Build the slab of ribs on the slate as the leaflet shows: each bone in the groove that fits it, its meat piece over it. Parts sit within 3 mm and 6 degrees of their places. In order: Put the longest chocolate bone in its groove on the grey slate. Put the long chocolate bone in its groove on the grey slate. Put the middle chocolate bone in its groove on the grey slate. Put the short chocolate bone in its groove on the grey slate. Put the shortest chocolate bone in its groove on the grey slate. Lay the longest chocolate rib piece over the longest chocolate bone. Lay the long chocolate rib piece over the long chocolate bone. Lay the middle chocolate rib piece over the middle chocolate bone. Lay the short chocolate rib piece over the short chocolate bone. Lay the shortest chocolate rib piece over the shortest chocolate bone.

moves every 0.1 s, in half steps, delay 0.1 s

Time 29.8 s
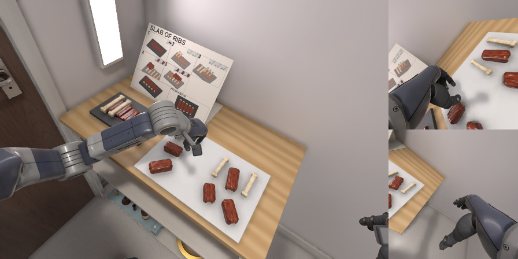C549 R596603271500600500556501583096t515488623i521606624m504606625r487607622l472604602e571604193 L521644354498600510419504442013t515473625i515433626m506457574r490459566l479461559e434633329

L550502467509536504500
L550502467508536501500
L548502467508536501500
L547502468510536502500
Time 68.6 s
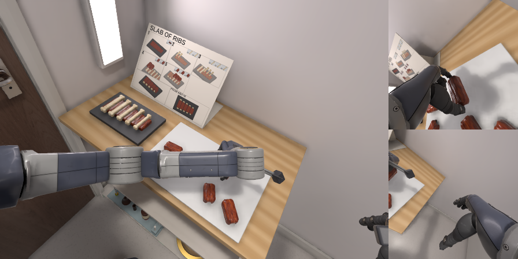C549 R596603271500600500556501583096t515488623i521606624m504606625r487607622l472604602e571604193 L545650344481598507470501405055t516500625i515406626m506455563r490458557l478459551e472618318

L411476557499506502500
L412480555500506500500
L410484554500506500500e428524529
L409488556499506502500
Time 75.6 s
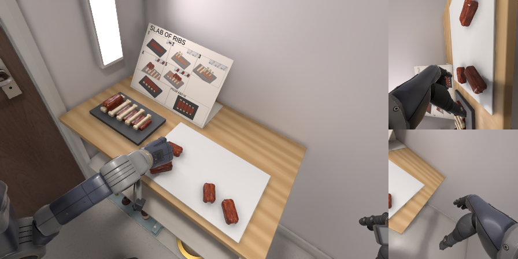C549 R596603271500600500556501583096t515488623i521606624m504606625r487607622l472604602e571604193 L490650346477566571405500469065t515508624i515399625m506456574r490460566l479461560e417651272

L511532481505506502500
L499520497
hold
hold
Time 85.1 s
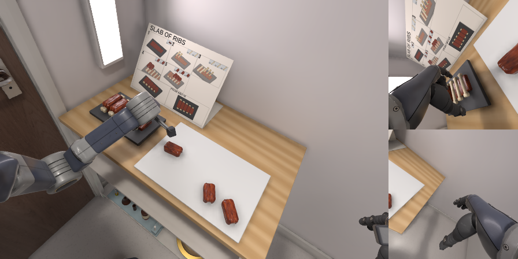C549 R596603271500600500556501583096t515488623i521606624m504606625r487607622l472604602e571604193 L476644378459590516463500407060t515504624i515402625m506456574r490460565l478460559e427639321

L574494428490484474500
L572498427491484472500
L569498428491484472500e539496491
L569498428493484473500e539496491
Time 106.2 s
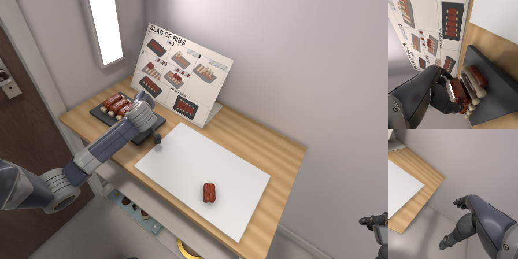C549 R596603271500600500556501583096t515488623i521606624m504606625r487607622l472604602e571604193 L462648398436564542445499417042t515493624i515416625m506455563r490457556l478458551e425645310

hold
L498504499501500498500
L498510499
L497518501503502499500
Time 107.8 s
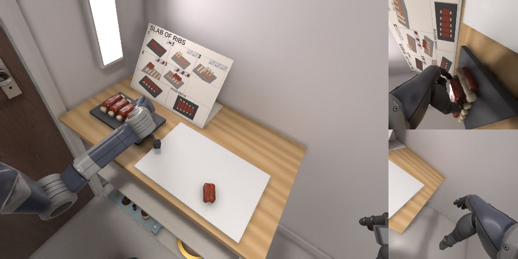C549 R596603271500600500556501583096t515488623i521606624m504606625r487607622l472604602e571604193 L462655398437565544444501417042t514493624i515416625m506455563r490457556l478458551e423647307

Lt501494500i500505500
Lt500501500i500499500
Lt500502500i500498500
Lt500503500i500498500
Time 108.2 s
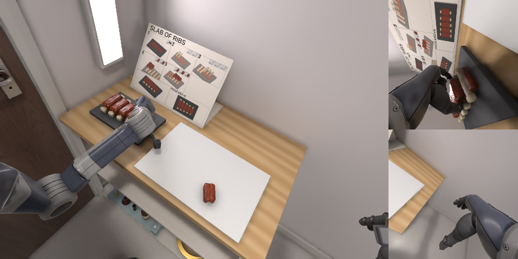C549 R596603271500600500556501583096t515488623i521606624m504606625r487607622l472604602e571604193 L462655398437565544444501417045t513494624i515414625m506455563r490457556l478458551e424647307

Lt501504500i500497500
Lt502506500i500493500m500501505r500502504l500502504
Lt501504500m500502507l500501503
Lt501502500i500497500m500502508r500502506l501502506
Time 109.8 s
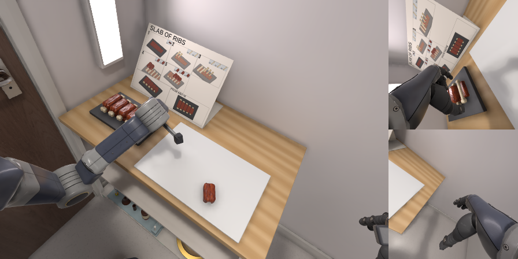C549 R596603271500600500556501583096t515488623i521606624m504606625r487607622l472604602e571604193 L481644378457587523456502410052t515499624i515407625m506457574r490460566l479461560e433643313

L560494435484486467500
L560496435487486466500
L558498434487486466500
L555500435487486466500
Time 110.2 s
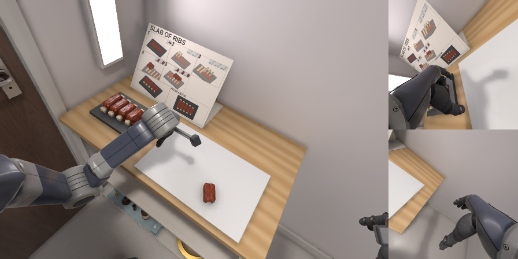C549 R596603271500600500556501583096t515488623i521606624m504606625r487607622l472604602e571604193 L495643363479597509466502406052t515499624i515407625m506457574r490460566l479461560e439642312

L557502436489488466500
L557502436491486467500
L556504433491486465500
L555508435492486464500
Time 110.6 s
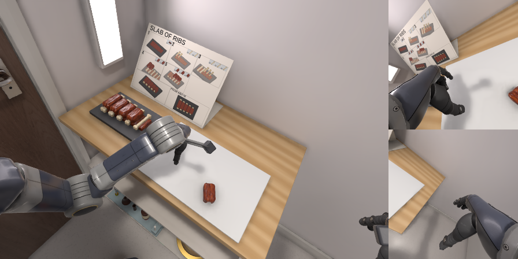C549 R596603271500600500556501583096t515488623i521606624m504606625r487607622l472604602e571604193 L511644346507600499478501402052t515499624i515407625m506457574r490460566l479461560e443644305

L555510437492486464500
L553512436492488464500
L549514439494488464500
L548518442497486463500
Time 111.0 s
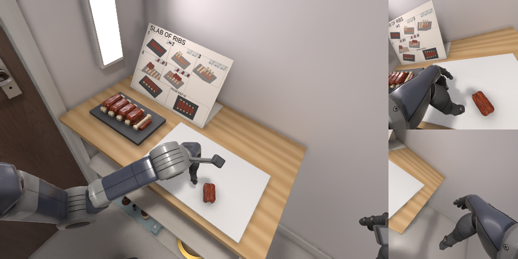C549 R596603271500600500556501583096t515488623i521606624m504606625r487607622l472604602e571604193 L523646333531595496487500401052t515499624i515407625m506457574r490460566l479461560e442646300

L543524449498486466500
L531526459498488471500
L518528475499494482500
L508526488499498493500
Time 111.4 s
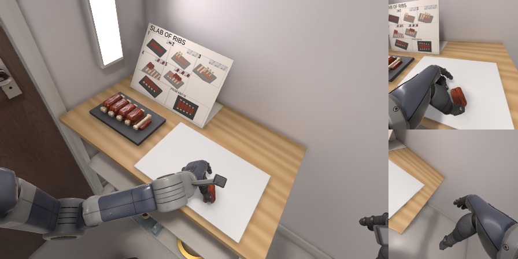C549 R596603271500600500556501583096t515488623i521606624m504606625r487607622l472604602e571604193 L533652323553585499497501400052t515499624i515407625m506457574r490460566l479461560e436649292

L502514496
L498504499
hold
hold
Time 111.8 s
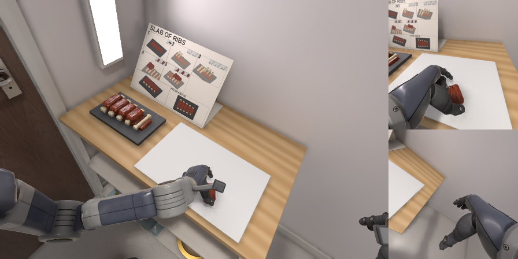C549 R596603271500600500556501583096t515488623i521606624m504606625r487607622l472604602e571604193 L533654323553585498497500400052t515499624i515407625m506457574r490460566l479461560e436649292

hold
hold
hold
L497496501
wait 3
L498506499
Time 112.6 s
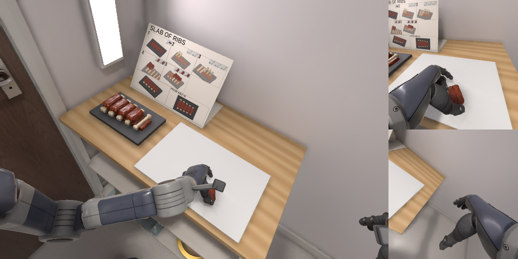C549 R596603271500600500556501583096t515488623i521606624m504606625r487607622l472604602e571604193 L533654323553585498497500400052t515499624i515407625m506457574r490460566l479461560e436649292

L498514499
L498524499
L498530499
L496528498
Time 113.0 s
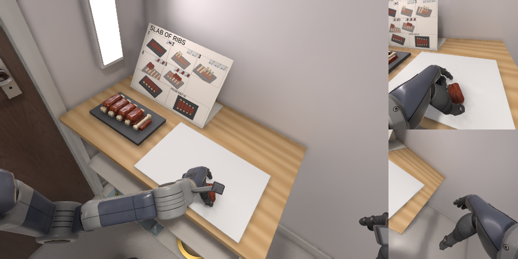C549 R596603271500600500556501583096t515488623i521606624m504606625r487607622l472604602e571604193 L533659323553585498497500400052t515499624i515407625m506457574r490460566l479461560e434650291

L496518500
L497508501
hold
hold
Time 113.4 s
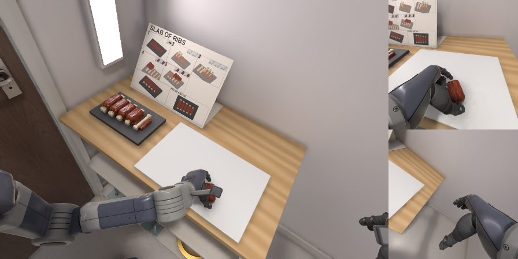C549 R596603271500600500556501583096t515488623i521606624m504606625r487607622l472604602e571604193 L533662323553585498497500400052t515499624i515407625m506457574r490460566l479461560e433650290

hold
Lt500495500i500505500
hold
Lt500495500i500505500
Lt500495500i500505500
Lt500495500i500505500
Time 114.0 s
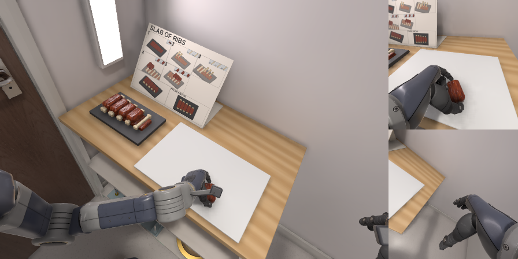C549 R596603271500600500556501583096t515488623i521606624m504606625r487607622l472604602e571604193 L533662323553585498497500400044t515494624i515413625m506457574r490460566l479461560e433650290

Lt500496500i500505500
Lt500501500i500505500
Lt500494500i500507500r500500499l500500499
Lt501485499i501514499m500500497r500500497l501500497
Lt501477498i502519498
Lm500500497r500500497l501499497
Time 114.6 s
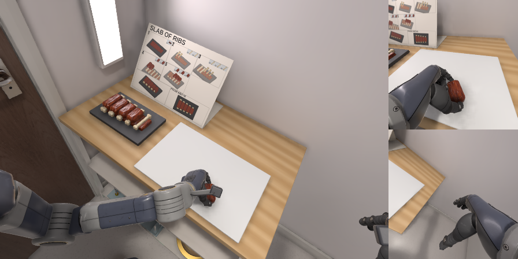C549 R596603271500600500556501583096t515488623i521606624m504606625r487607622l472604602e571604193 L533662323553585498497500400038t515491624i515418625m506457573r490460565l479461559e433650290

Lt502478497i502521497m500500497r500500497l501500497
Lm500500497r500500497l500500498
Lm500500497r500500497l500500498
hold
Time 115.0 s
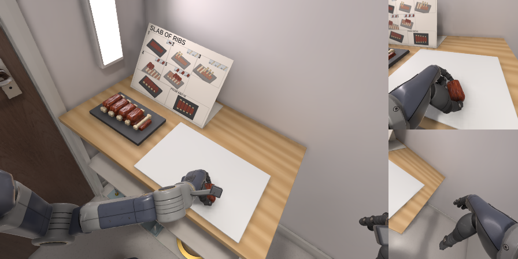C549 R596603271500600500556501583096t515488623i521606624m504606625r487607622l472604602e571604193 L533662323553585498497500400036t515489624i515418626m507457569r490460561l479461555e433650290

L498492499t501479497m500500497r500499497l500499498
L498480499
L490464509500502500500
L477448523500506500500m500499498r499499499l500499499
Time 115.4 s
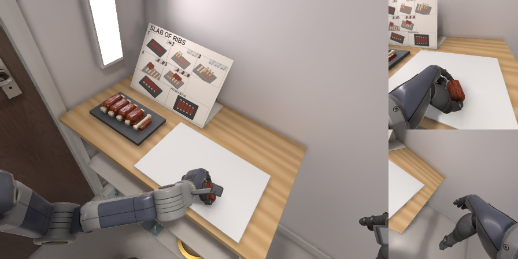C549 R596603271500600500556501583096t515488623i521606624m504606625r487607622l472604602e571604193 L533658324553585498496500400036t515489624i515418626m507457565r490459557l479460552e434650291

L460444541500508500500
L443452560500512500500
L431462570500516500500m500499499r500498499l500499499
L429470576500518500500
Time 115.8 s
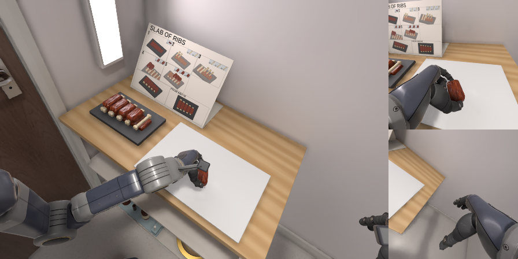C549 R596603271500600500556501583096t515488623i521606624m504606625r487607622l472604602e571604193 L521647336552585493487500401037t515489624i515418626m507455563r490458557l478458552e430650291

L429478576500516500500
L427482575501516498500
L427486575501516498500
L426488577502516501500
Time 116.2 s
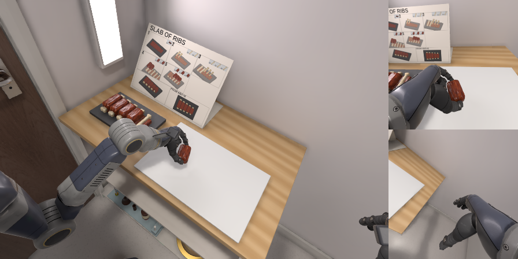C549 R596603271500600500556501583096t515488623i521606624m504606625r487607622l472604602e571604193 L506643352552585487475500403037t515489624i515418626m507455563r490457556l478458551e428650292

L426490578502518501500
L426494577500518500500
L428496577500516500500e496488553
L428498577500516500500
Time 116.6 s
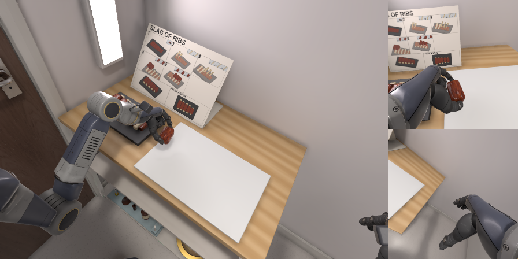C549 R596603271500600500556501583096t515488623i521606624m504606625r487607622l472604602e571604193 L492642367550585481464500407037t515489624i515418626m507455563r490457556l478458551e429649298

L426502577500518500500
L427504575500518500500
L431508572502518501500
L438514564502516501500
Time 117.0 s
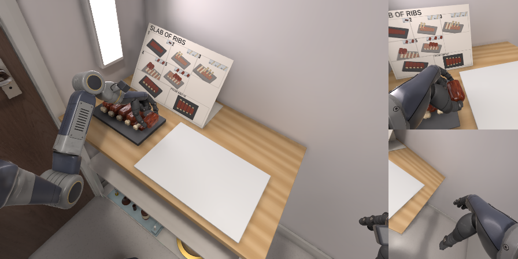C549 R596603271500600500556501583096t515488623i521606624m504606625r487607622l472604602e571604193 L475643386546585474450500414037t515489624i515418626m507455563r490457556l478458551e426643315

L455518548500512500500
L476520524500506500500
L490516509
hold
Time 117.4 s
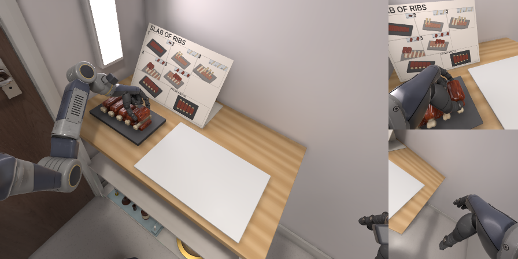C549 R596603271500600500556501583096t515488623i521606624m504606625r487607622l472604602e571604193 L468647393544585471445500417037t515489624i515418626m507455563r490457556l478458551e424640320

hold
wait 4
L499500497
hold
L498498499500502500500
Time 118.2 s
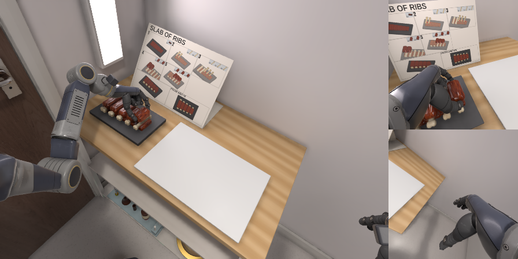C549 R596603271500600500556501583096t515488623i521606624m504606625r487607622l472604602e571604193 L468648393544585471445500417037t515489624i515418626m507455563r490457556l478458551e425641319

hold
hold
L501504498
L501512498
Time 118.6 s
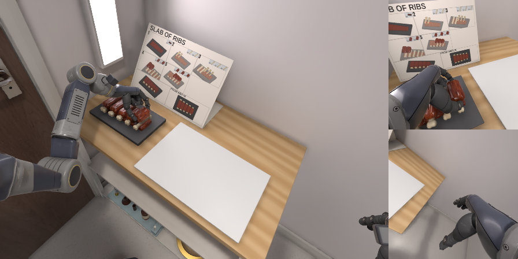C549 R596603271500600500556501583096t515488623i521606624m504606625r487607622l472604602e571604193 L468648393544585471444500417037t515489624i515418626m507455563r490457556l478458551e424640320

L501522498498500499500
L498526499
L498522499
L498514499
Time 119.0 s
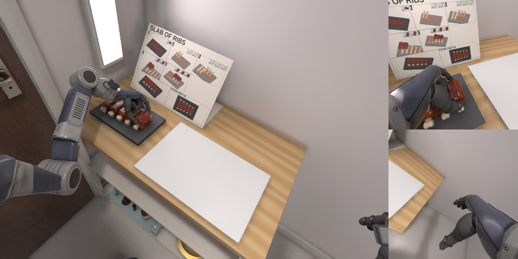C549 R596603271500600500556501583096t515488623i521606624m504606625r487607622l472604602e571604193 L469653393544584470444500417037t515489624i515418626m507455563r490457556l478458551e424641318

hold
L499500497
hold
hold
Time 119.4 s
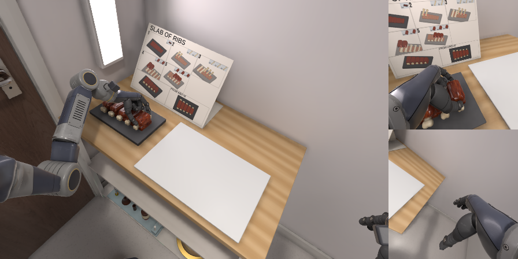C549 R596603271500600500556501583096t515488623i521606624m504606625r487607622l472604602e571604193 L469654393544584470444500417037t515489624i515418626m507455563r490457556l478458551e424642318

L498500499t500484498i501516498
Lt500495500i500506500
Lt500501500i500499500
Lt500502500i500498500
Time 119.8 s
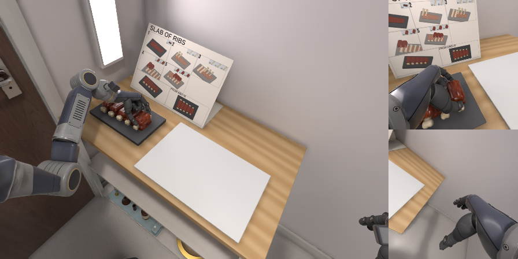C549 R596603271500600500556501583096t515488623i521606624m504606625r487607622l472604602e571604193 L469654393544584470444500417039t515490624i515417626m507455563r490457556l478458551e424642318

Lt500502500i500497500
Lt500503500i500496500
Lt500505500i500494500m500501505r500502503l501502502
Lt500505500i500494500m500501506r500502506l500501503
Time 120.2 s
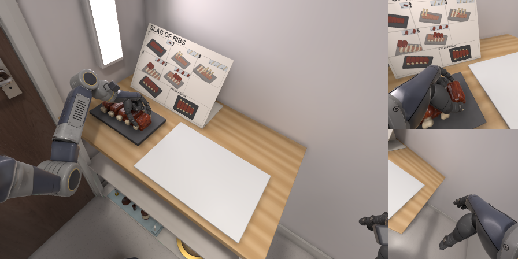C549 R596603271500600500556501583096t515488623i521606624m504606625r487607622l472604602e571604193 L469654393544584470444500417045t516494625i515412626m507455564r490458557l478459551e424642318

Lt499504500i500498500m500500506r500500505l501502505
Lt499501500m500500506r500500503l500501503
Lt500499500m500501505r500500502
L498486499r500500502l500500502
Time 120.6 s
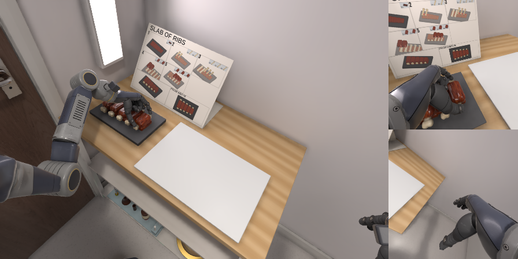C549 R596603271500600500556501583096t515488623i521606624m504606625r487607622l472604602e571604193 L469654393544584470444500417049t515497624i515410626m507456572r490459562l478460556e424642318

L499470497t500499500m500500502r500500502
L496446494r500500502
L492428483l500500502
L479428458r500501501
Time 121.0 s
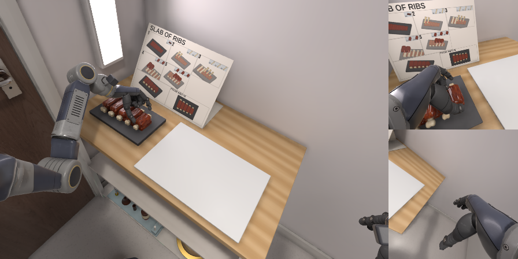C549 R596603271500600500556501583096t515488623i521606624m504606625r487607622l472604602e571604193 L468643391544585470444500417048t515496624i515410626m507456574r490459565l478460558e425640320

L468440429r500501501
L460458412r500501501l501500501
L457472404498502499500
L456484402
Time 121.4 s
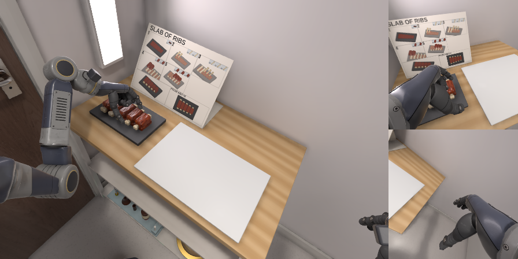C549 R596603271500600500556501583096t515488623i521606624m504606625r487607622l472604602e571604193 L461634376544585471445500417048t515496624i515410626m506456574r490460566l479460559e423643316

L455490403
L459494410
L463498420e480516452
L473500442e471510461
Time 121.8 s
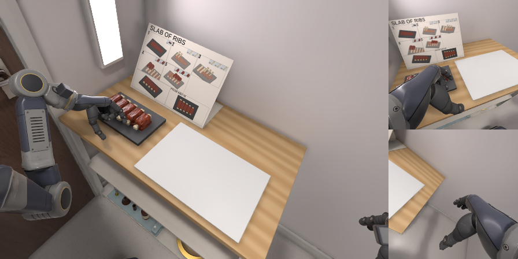C549 R596603271500600500556501583096t515488623i521606624m504606625r487607622l472604602e571604193 L453631356544585471444500417048t515496624i515410626m507456574r490460566l479460560e421648304

L483500464e476506474
L492500483
hold
hold
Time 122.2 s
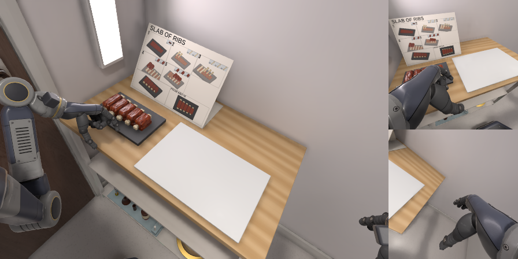C549 R596603271500600500556501583096t515488623i521606624m504606625r487607622l472604602e571604193 L450632349544584470444500417048t515496624i515410626m507456574r490460566l479460560e417649298

hold
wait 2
L496500498
L496500500
hold
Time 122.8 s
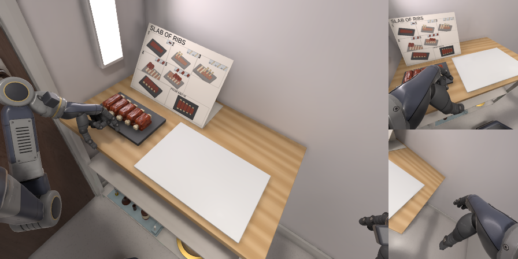C549 R596603271500600500556501583096t515488623i521606624m504606625r487607622l472604602e571604193 L450632350544584469444500417048t515496624i515410626m507456574r490460566l479460560e417649298

hold
hold
hold
hold
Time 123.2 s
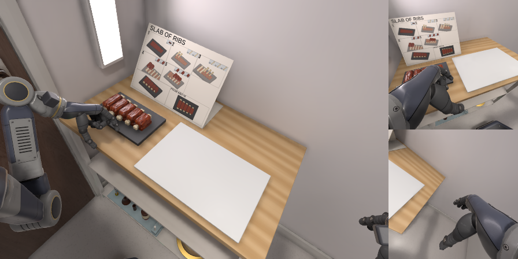C549 R596603271500600500556501583096t515488623i521606624m504606625r487607622l472604602e571604193 L449632350544584469444500417048t515496624i515410626m506456574r490460566l479460560e417649298

hold
hold
hold
hold
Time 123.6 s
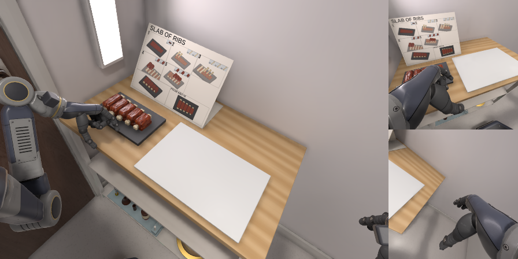C549 R596603271500600500556501583096t515488623i521606624m504606625r487607622l472604602e571604193 L449632350544584469444500417048t515496624i515410626m506456574r490460566l479460560e417649298

done
